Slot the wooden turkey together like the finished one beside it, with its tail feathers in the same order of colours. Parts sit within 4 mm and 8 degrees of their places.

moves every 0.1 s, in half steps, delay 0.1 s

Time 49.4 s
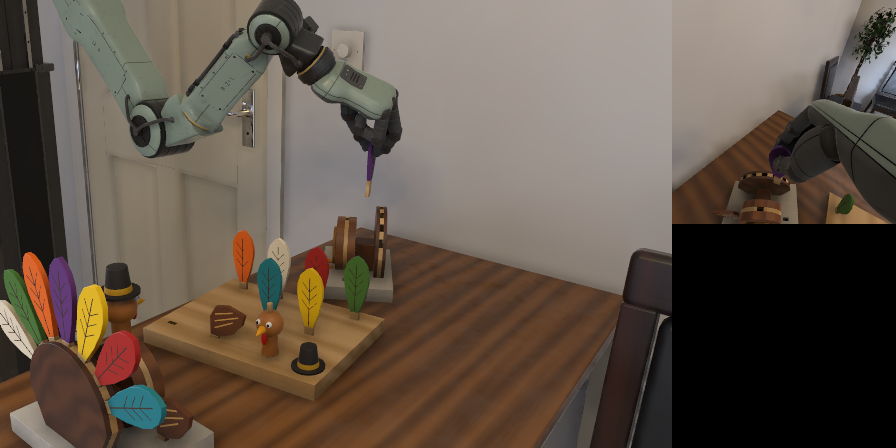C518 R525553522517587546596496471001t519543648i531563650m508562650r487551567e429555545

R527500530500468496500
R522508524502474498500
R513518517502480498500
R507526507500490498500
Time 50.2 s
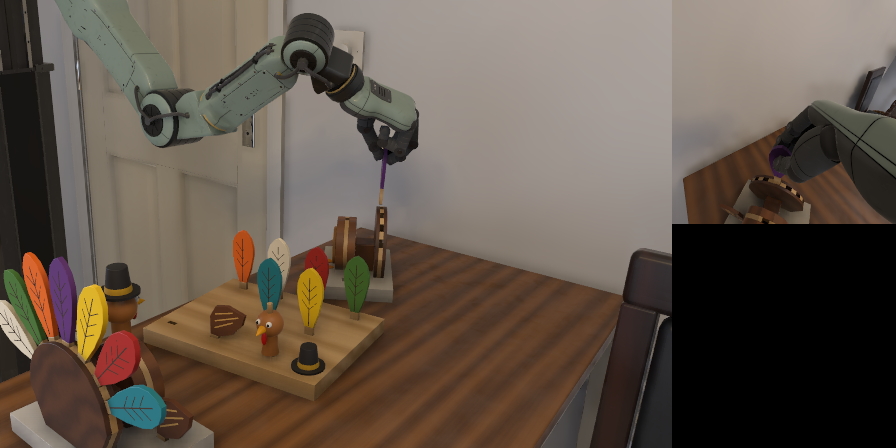C518 R530558529507587550600494496001t519543648i531563650m508562650r487551567e434550544

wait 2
R502502500500502498500
R502502500500504496500
R500502500
R500502500498502498500
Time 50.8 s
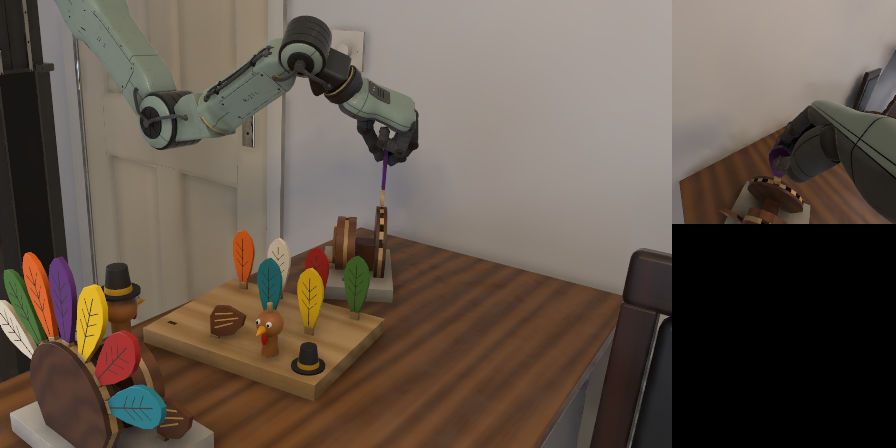C518 R531559529509587549600492495001t519543648i531563650m508562650r487551567e433551544

R500504500
R500504502
R500504500
R500506500
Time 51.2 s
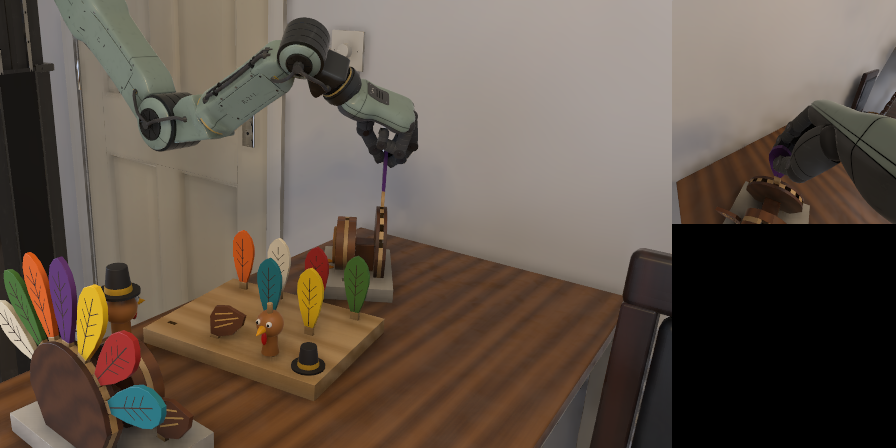C518 R531560529510587548599492494001t519543648i531563650m508562650r487551567e433552545

R500506500
R500508500
R498510500
R498512500
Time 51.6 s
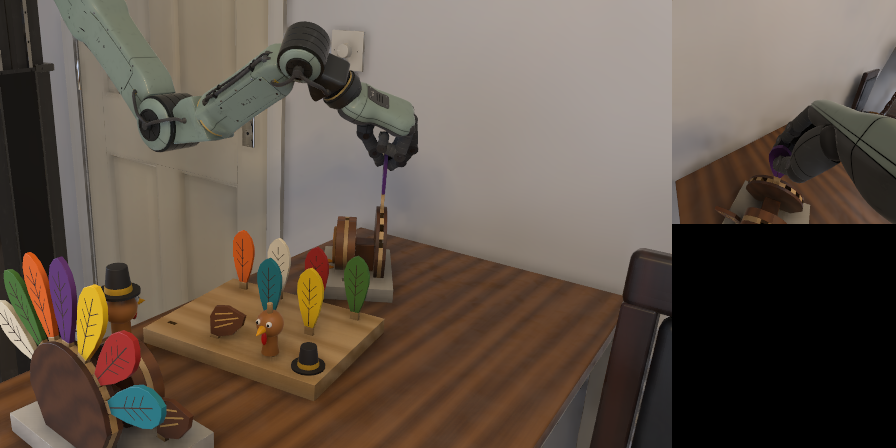C518 R531561529510587548599492494001t519543648i531563650m508562650r487551567e432552545

R500512500
R500512500
R500512500
R502512500
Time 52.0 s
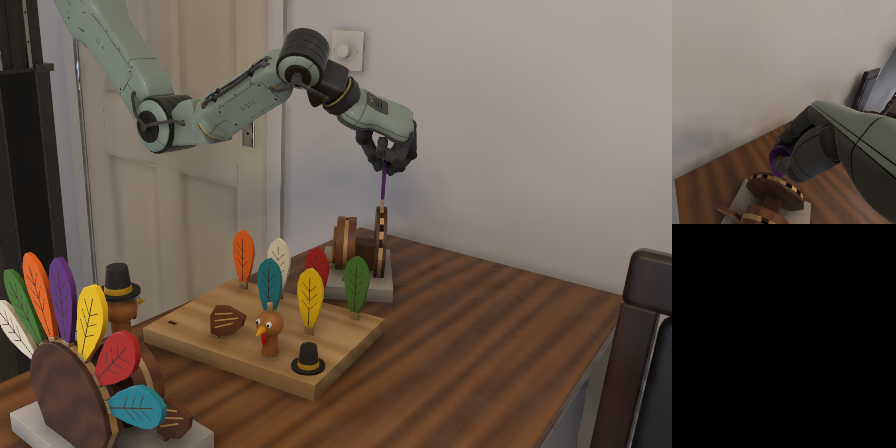C518 R530563529510587549599492494001t519543648i531563650m508562650r487551567e432553546

R502512500
R500512502
R500512502
R500512500
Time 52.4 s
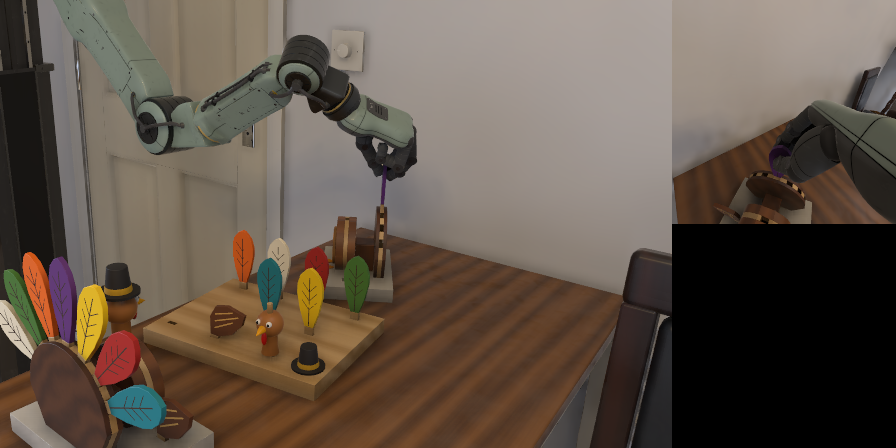C518 R531566529510587549599492494001t519543648i531563650m508562650r487551567e431554546

R500510500
R500510500
R500510500
R500510500
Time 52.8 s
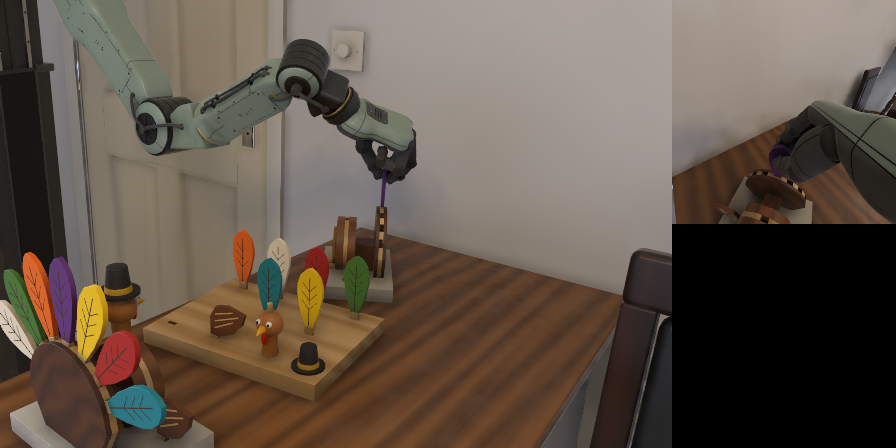C518 R531567529510587548599491494000t520543648i531563650m508562650r487551567e431554546

Rt500518494i498491496m500491495r500501500
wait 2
R500506500t500509497i499495498m499495497
R500504500t500501500i500500501m499500500r500499500
R502502500t500499500i500501500m499500500
R500500500m499501500
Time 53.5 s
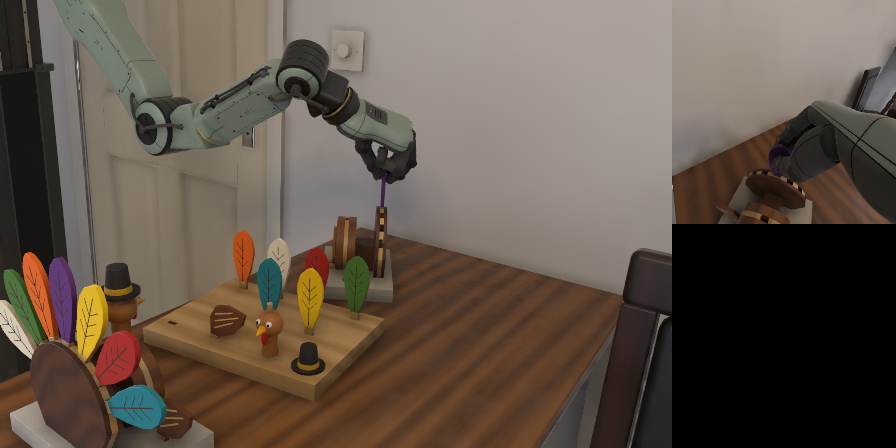C518 R531567529510587548599492494002t520543648i531564650m509563650r487552567e431554546

R500498502t500499500i499501500
Ri500501500m500501500
Rt500496500i500505500m500505500r500500501
Rt500493500i500509500m500510500r500498506
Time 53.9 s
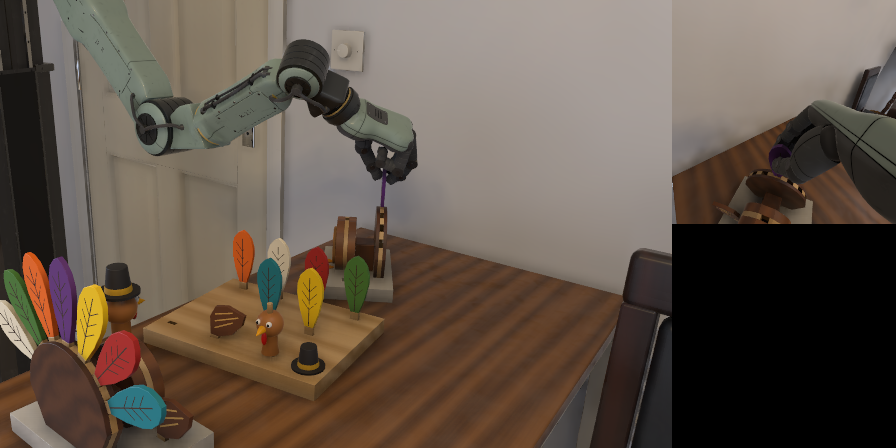C518 R531567529510587548599492494005t520541649i531565650m508565650r487551567e431554546

Rt500495500i500508500
Rt500498500r500499507
R500496498r500499507
R500484496t500497500i500504500m500504500
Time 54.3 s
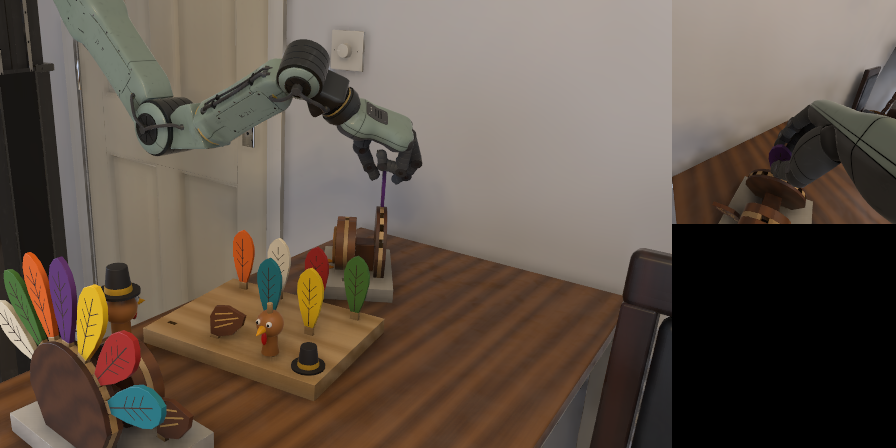C518 R531567529510587548599492494019t520535649i531574650m508574650r487549574e431554546

R498468494t500496500i500506500m500505500r500500504
R495448488500502500500t500497500
R493440483500508500500
R484466477500520500500
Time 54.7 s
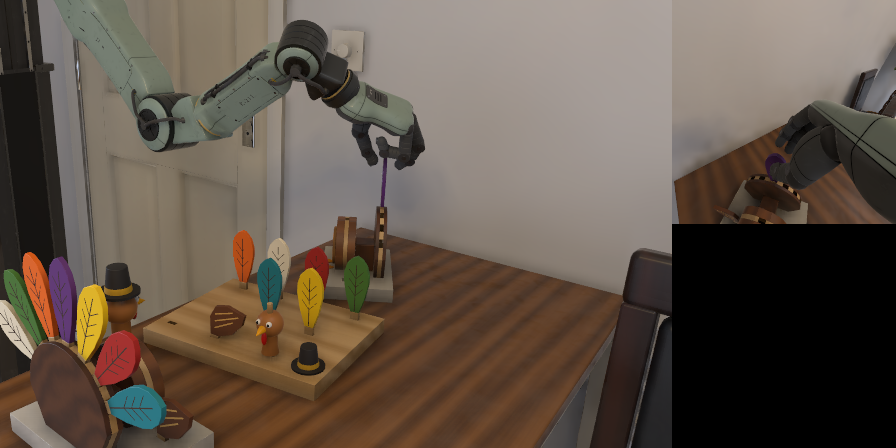C518 R530558527511587548599491492028t520532649i531579650m508579650r487549579e432552544

R478498474502530498500
R472514472502536496500
R469516468500536496500
R469518468500536496500
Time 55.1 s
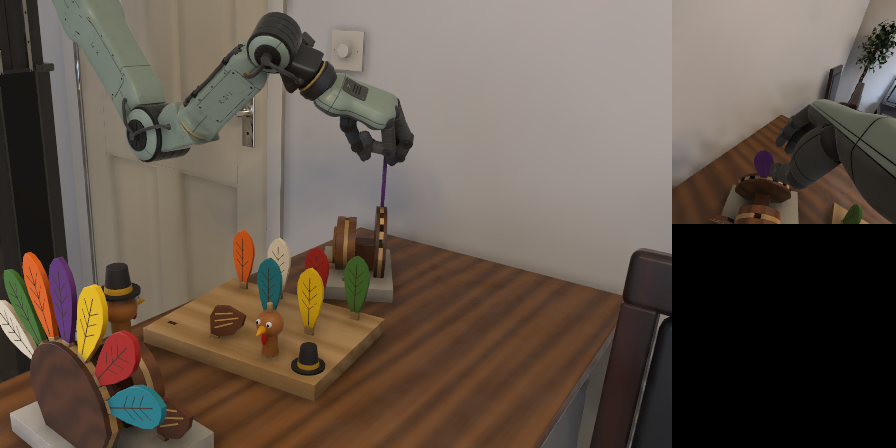C518 R525558520524586545595490469028t520532649i531580650m508579650r487549580e427557546

R469518468500538498500
R467516469500538498500
R467516469500536496500
R467518469500536496500
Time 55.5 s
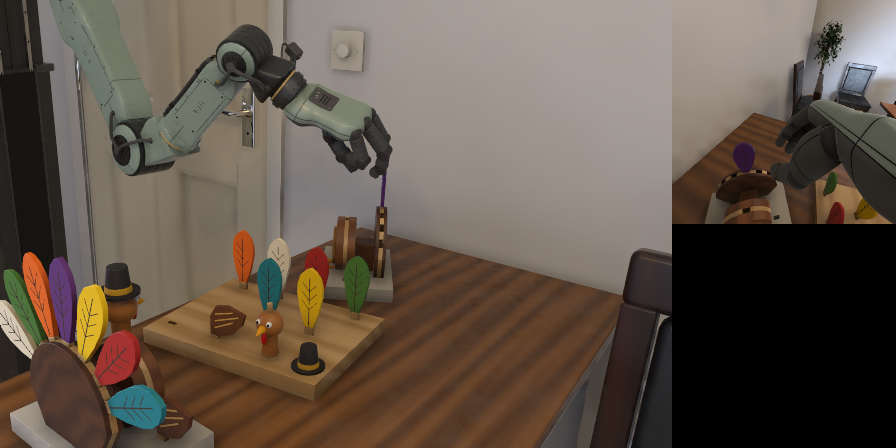C518 R519561513538585536581487443028t520532649i531580650m508579650r487549580e418566551

R467516469500536498500
R465516469500536498500
R465518469500536496500
R467516469500536496500
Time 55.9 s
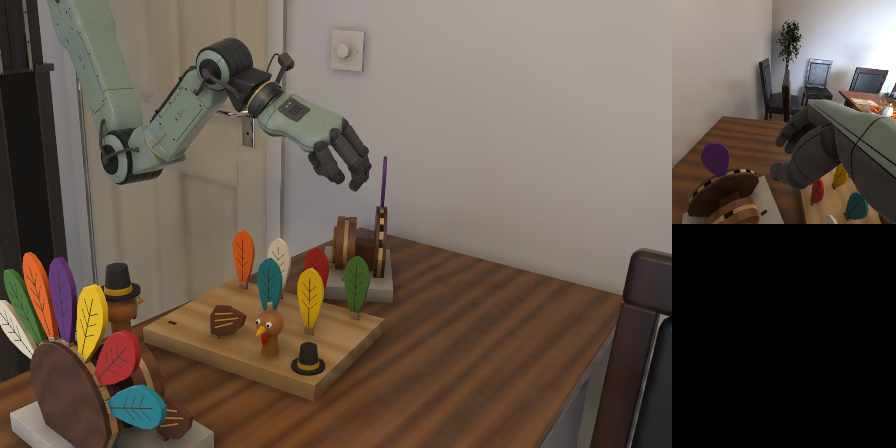C518 R512565505549584524562486423028t520532649i531580650m508579650r487549580e410572557

R467516469500538496500
R465516471500538496500
R465518471500536498500
R465516469500536496500
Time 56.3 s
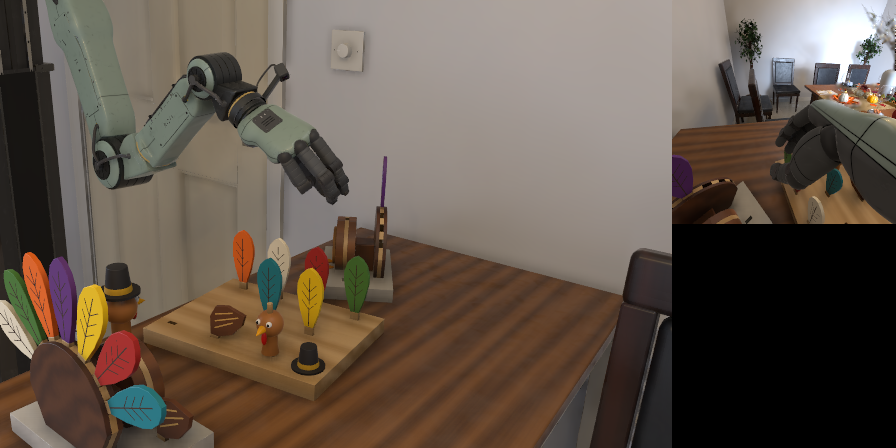C518 R504568497556582509537484408028t520532649i531580650m508579650r487549580e404576564

R465516469500538496500
R463518471500538496500
R465518471500536496500
R465518469500536496500
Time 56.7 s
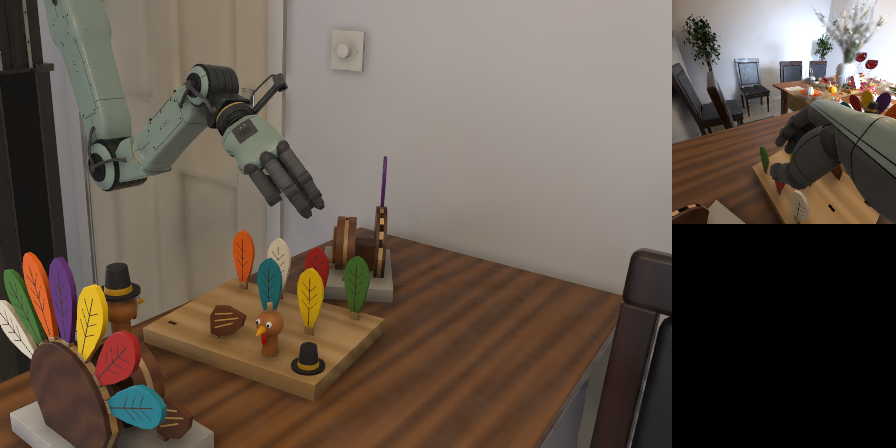C518 R496572489560580492509484402028t520532649i531580650m508579650r487549580e400578568

R463516469500538496500
R463518471500538496500
R465518471500536498500
R467516471500536498500
